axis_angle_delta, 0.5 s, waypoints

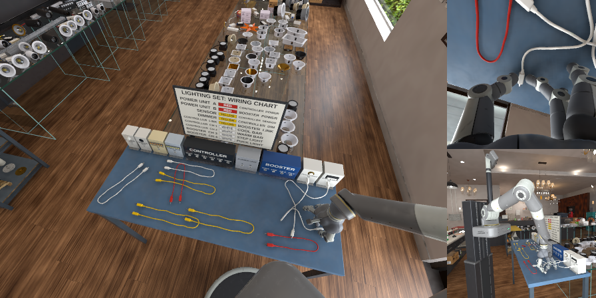R 476 105 26, 2 -5 -100, 57 82 -3, 13, tips 0 -18 175, 30 97 175, 0 18 177, -30 96 176. Base. Head 48 54. Camera -11 211 969, 39 44 -81, 75 -67 0

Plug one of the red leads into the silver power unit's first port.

position: 0.0 0.0 0.0; gripper: 2.2; thumb: 0.0 -0.5 0.1; index: 0.0 2.6 -1.7; middle: 0.0 0.3 0.0; ring: 0.0 2.7 -1.7
base: 0.0 0.0 0.0
